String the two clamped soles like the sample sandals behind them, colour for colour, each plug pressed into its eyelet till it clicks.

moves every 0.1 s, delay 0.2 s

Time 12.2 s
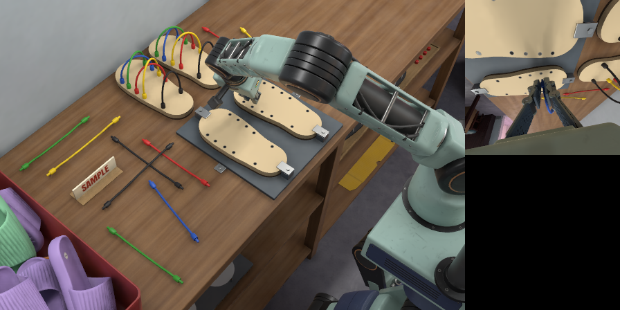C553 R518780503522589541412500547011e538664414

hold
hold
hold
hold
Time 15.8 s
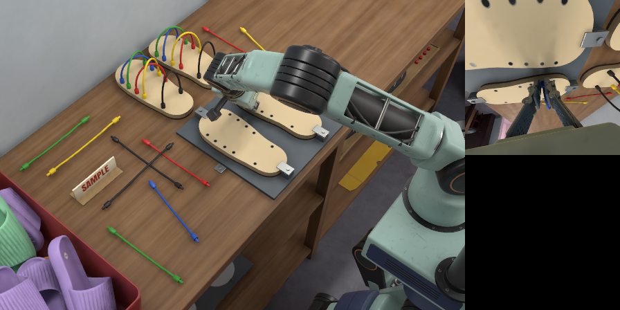C553 R517787502523587543412500547011e534670413

hold
R500501500499500500500
hold
hold
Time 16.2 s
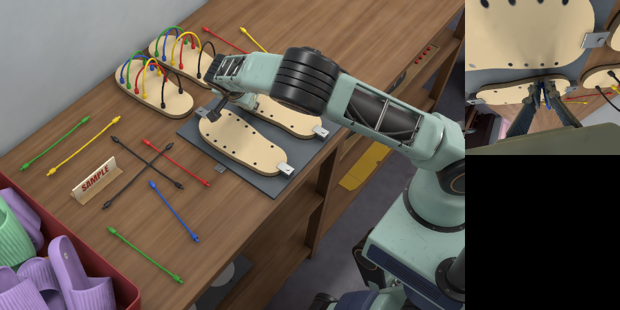C553 R517788502523587543412500547011e534671413

hold
hold
hold
hold
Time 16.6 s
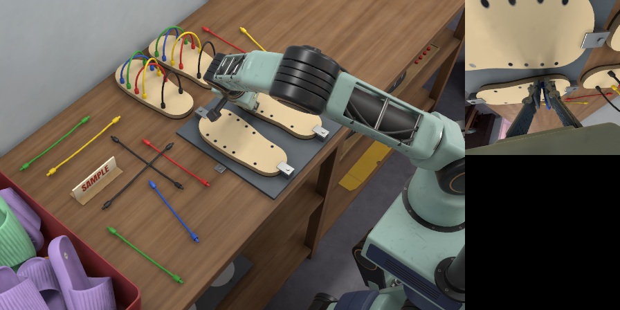C553 R517788502523587543412500547011e534670413

hold
hold
R500501499498500500510
R500501499498500500505
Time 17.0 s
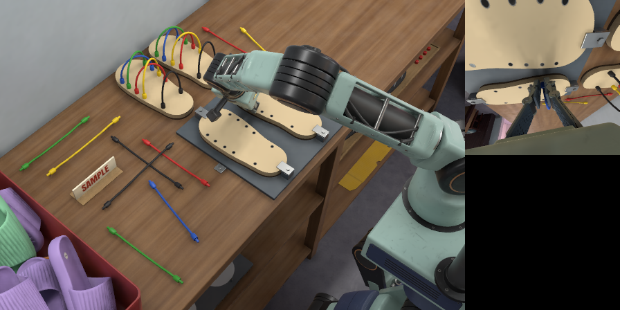C553 R517788502523587543412500547011e534670413

hold
hold
hold
hold
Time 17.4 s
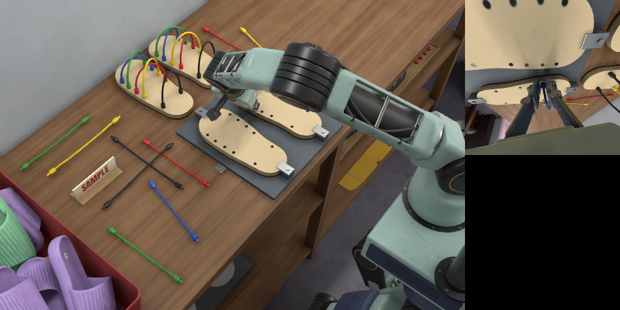C553 R517788502523588541412501547015e535670414

R497489492500499500500
R493478486499496498521
R495472491495483493500
R501475503490470487500
R505480511488463484500
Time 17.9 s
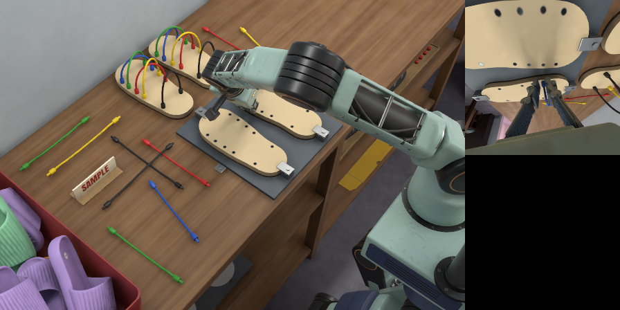C553 R516783499523588542410502544016e537667411

R506486514489461483500
R506490514489460483500
R507491514489460483500
R507490514489460484500
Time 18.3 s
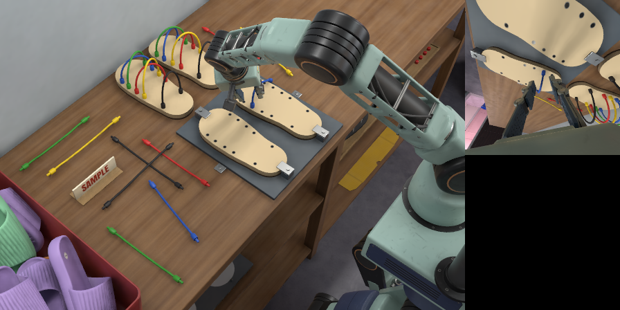C553 R517774502521589540404525493037e545657419

R506490514489459484500
R506491515489459484500
R507492515490459484500
R507492515490459484500
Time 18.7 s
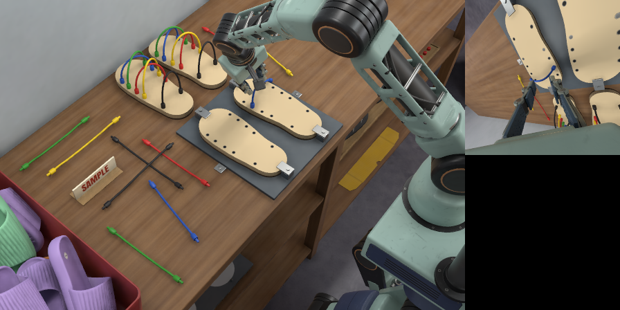C553 R519770508519591537434540436037e552652430

R507492514490459485500
R507494515490459485500
R507495516491458485500
R507497516491458485500
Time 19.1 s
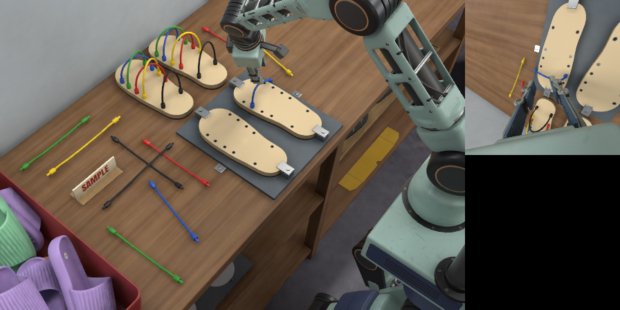C553 R522766514517592535494537407037e560649439

R507499516491458486500
R508503517491458486500
R508508518491459487500
R508515518493465489500
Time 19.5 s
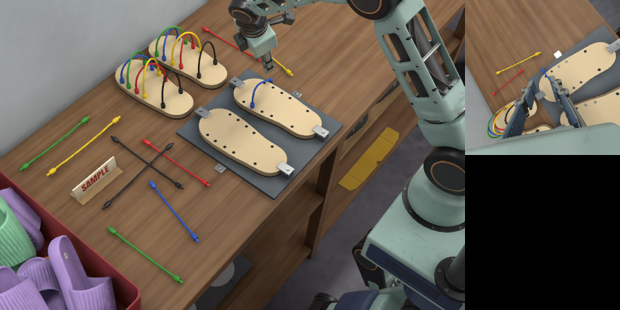C553 R525764521515593534556520420037e566649447

R507519516495473492500
R505520510497485495500
R502516506
R500509503501499500500
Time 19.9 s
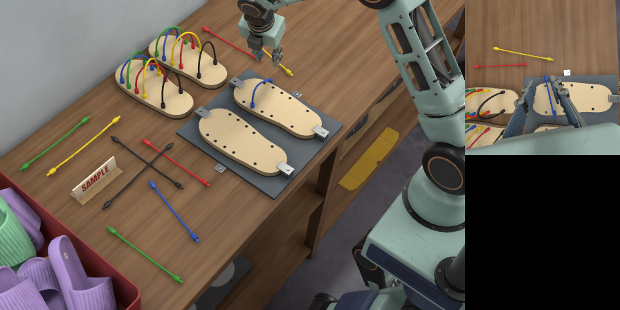C553 R529770529513594532591501458037e569652457

R500503501
hold
hold
R501511498499503501489
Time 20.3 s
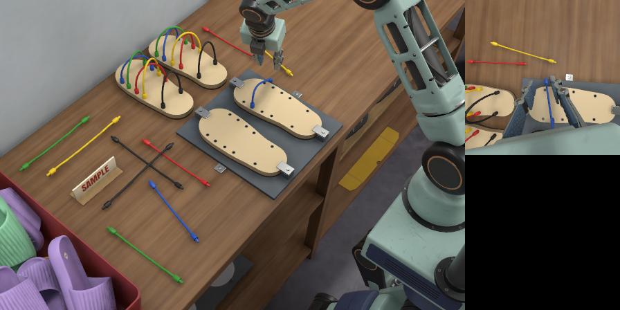C553 R529774531513594532593500463037e568654459

R502522497498506502500
R503528498497506501500
R503525500498504501500
R503520502
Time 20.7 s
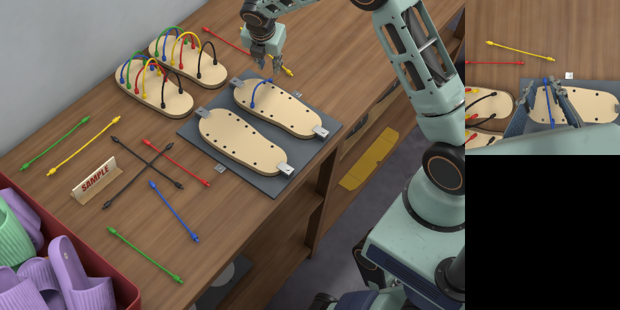C553 R530779530513594530591500459027e567657460

R503515503
R501508502
hold
R500499500
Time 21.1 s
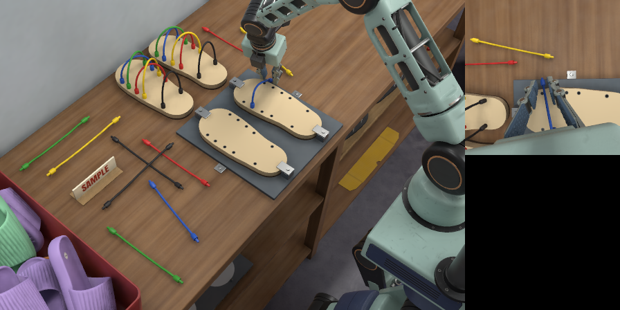C553 R531788530514595528589500455026e565661464

R500499500500500500475
hold
R500500500
hold
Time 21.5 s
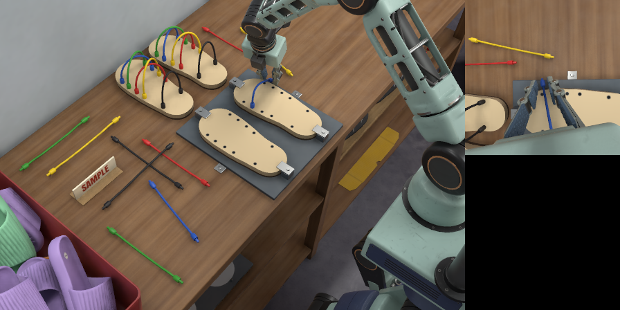C553 R531788531514595528589500455025e565662464

hold
hold
hold
hold
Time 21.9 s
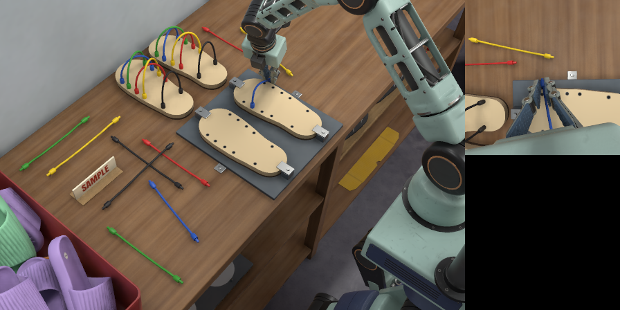C553 R531788531514595528589500455011e565662464

R497486497499500501500
R494475495495501503500e512488498
R497478496481501509500e526498518
R499491500467501515500e540519545
R499497503460500520500e546541560
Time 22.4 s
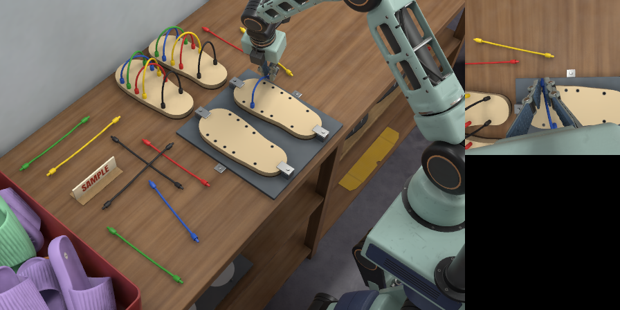C553 R530783530512596525589501455011e567659463

R498497503461500521500
R498500500470500516500
R499504499481501510500
R498505498491501505500
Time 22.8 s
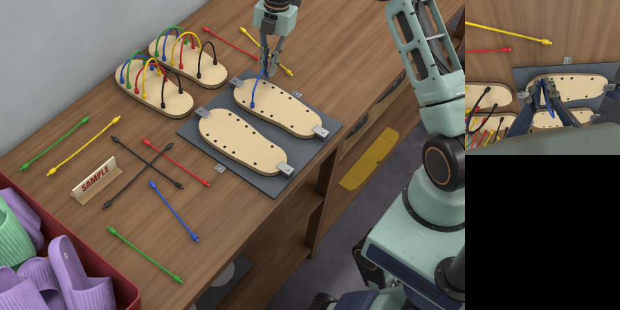C553 R529779530488596475589499455011e583673484

hold
hold
hold
hold
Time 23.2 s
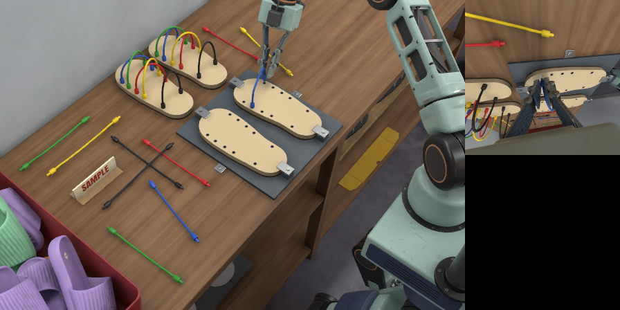C553 R528780530478588459589500454011e586684491

R500502500
R500504500501500499500
R500505500
R500504500
R500505501
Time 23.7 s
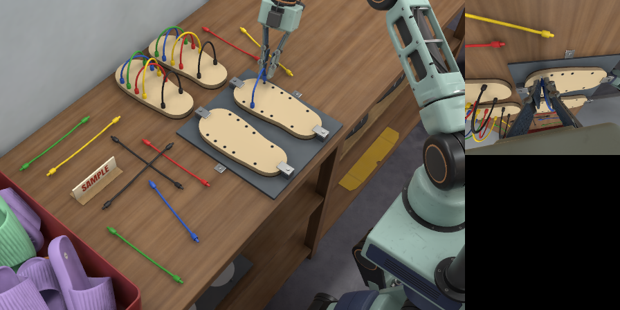C553 R528781530479589459589500454011e586684491

R500505501
R500505500
R500506499
R501507499
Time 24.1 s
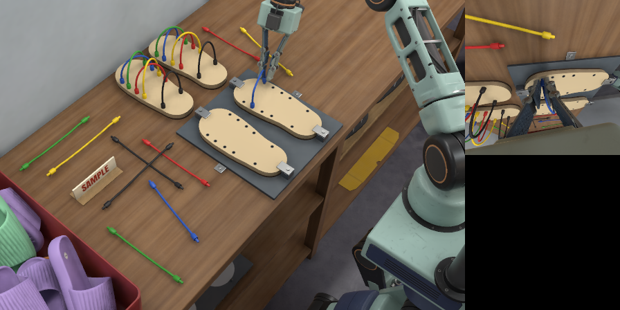C553 R528783530479589459589500454011e586685491

R501508499
R501509499
R501510498
R501510498
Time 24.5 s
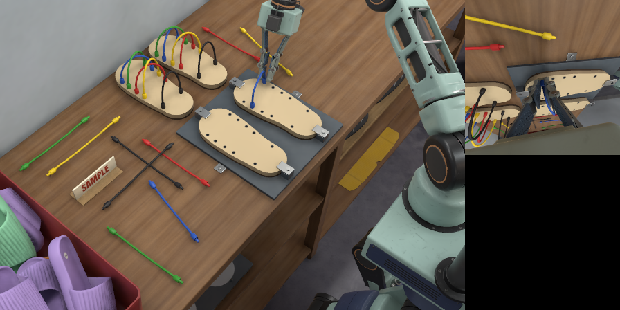C553 R528784530479589460589500454011e586686491

R501511498
R502514498
R502515497500499499500
R501514497
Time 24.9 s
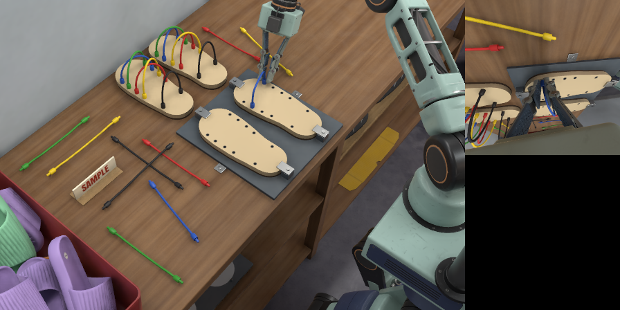C553 R528785530478589460589501454011e586687492

hold
hold
R499501501500500500500
hold
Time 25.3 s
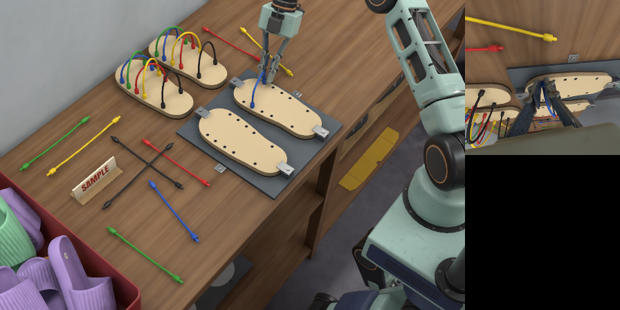C553 R528785530478589459589501454011e586687492

hold
hold
R500500500500500500500
hold
hold
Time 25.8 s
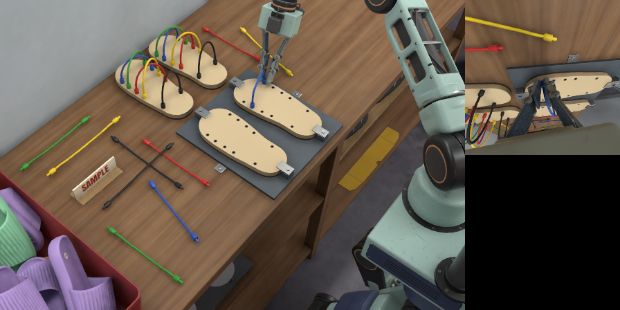C553 R528785531478589459589501454011e586687492

hold
R500500500500500500510
R500500500500500500505
hold
hold
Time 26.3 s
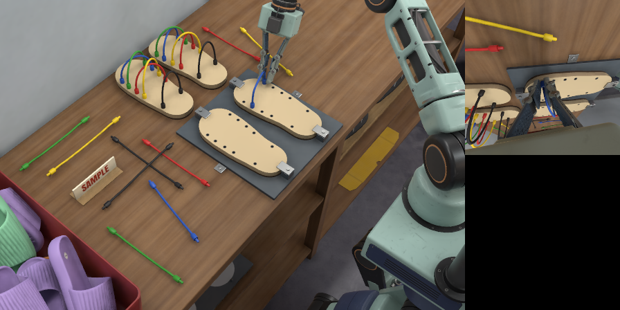C553 R528785531478589459589501454012e586687492

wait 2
R502496509501500499500
R503492519503498499509
R493491530513492500500
R482492535524485500500
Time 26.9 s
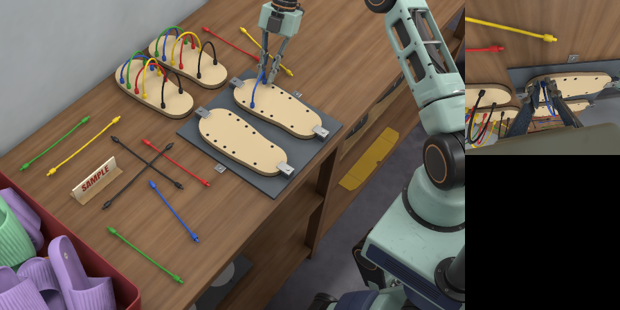C553 R529785532479589459589501454016e586688492

R477493532532480500500
R478496527536476500500
R479498525537474500500
R479499525536473501500
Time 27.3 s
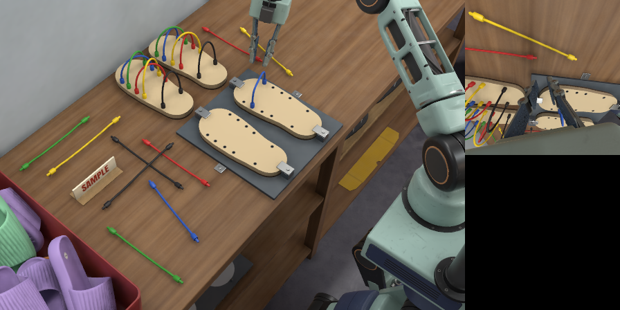C553 R523782545484598485596511474025e581683488

R478501526535472503500
R478501527534471506500
R478502527533471509500
R479503527532472512500
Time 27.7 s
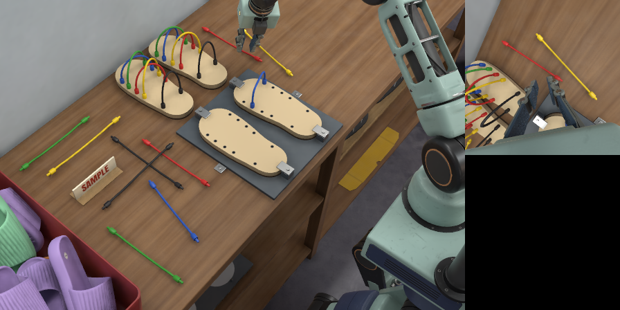C553 R514781556480593530597515520025e577670479

R480504527530474513500
R479506528529476514500e481535511
R479511526523483511500e477543511
R480515522515490507500e483543511
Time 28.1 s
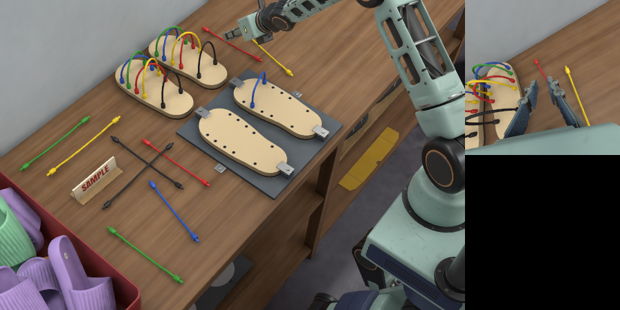C553 R506783568450567555578508561025e575673480

R485515516508495504500e490534509
R492514509
R496508503
hold
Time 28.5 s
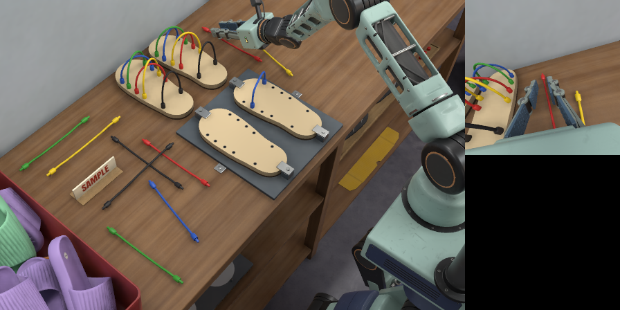C553 R498788578434547558566500575025e568689484

hold
hold
R492503508500499500500
R484505516500498501500
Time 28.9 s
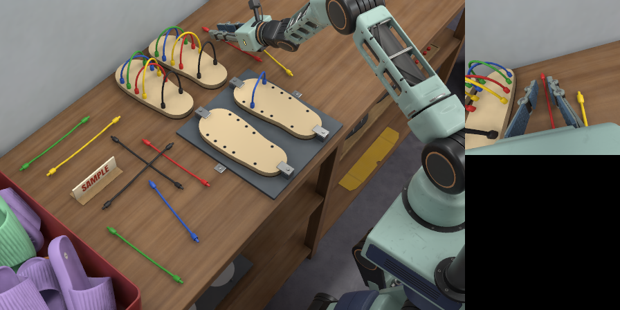C553 R497790579433546559566500575025e567692485

R483508516
R488507512
R493504506501500500500
hold
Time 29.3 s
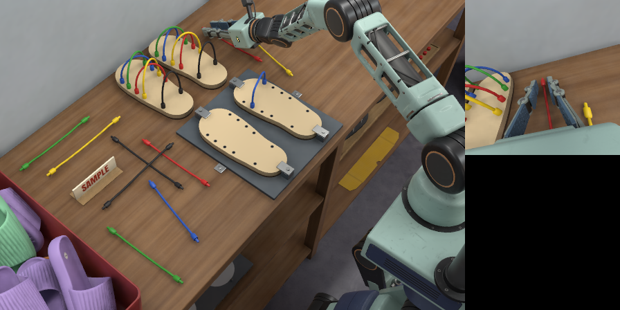C553 R491792585432545557564500577025e567699487

hold
hold
hold
R500500500500500500475
hold
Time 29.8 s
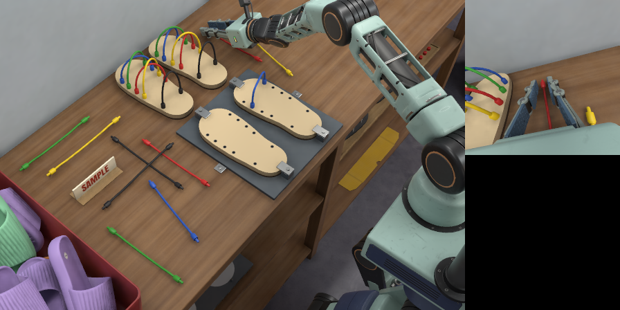C553 R490793586432545558564500576025e567702487

hold
hold
hold
hold
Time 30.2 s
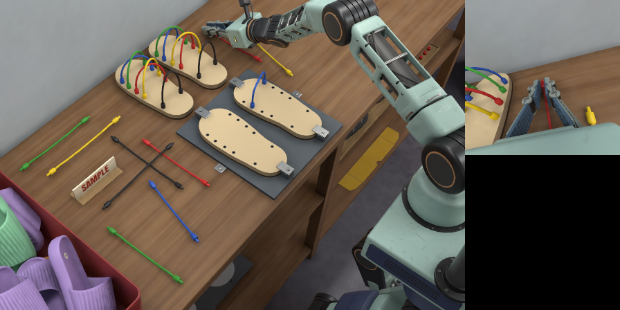C553 R490793586432545558564500576011e567702487

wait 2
R502486498
R505470496
R508453493e510456492
R511445491e515448489
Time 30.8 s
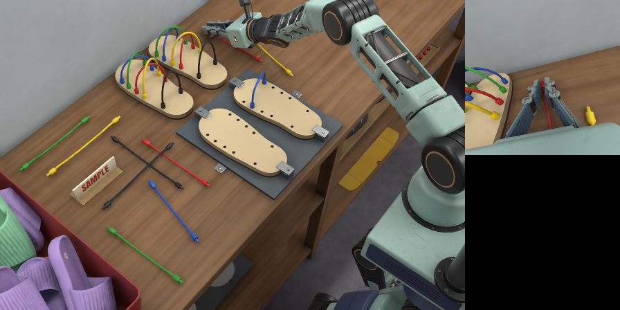C553 R490791585432545558565500576011e567700487

R513439488499500499500e517444484
R514440485498501498500e517445479
R513449477497503492500e515446472
R511460471495505486500
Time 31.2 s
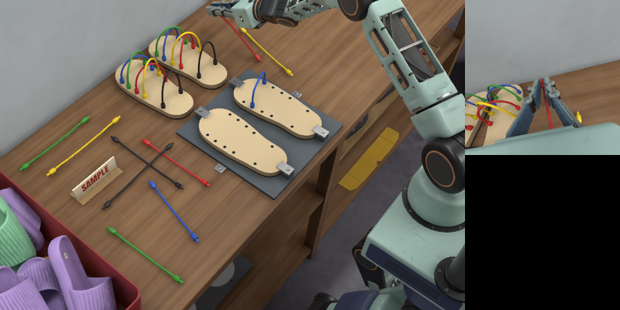C553 R495769581432545558565500576011e572679482

R508473469493508483500
R506482473492512483500
R506485473489517483500
R507486468485520483500
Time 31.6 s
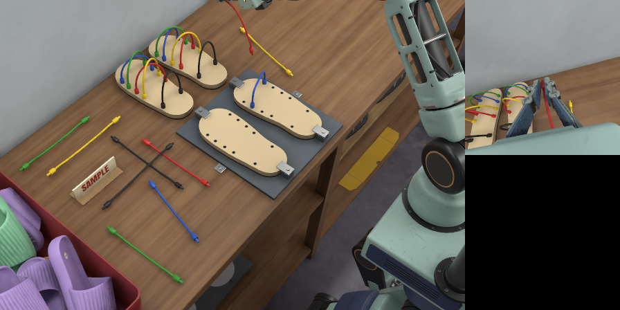C553 R499751570445560558569493572011e579659470

R507490464480524485500
R505494462476527487500
R505497464472528491500
R505499466469527494500
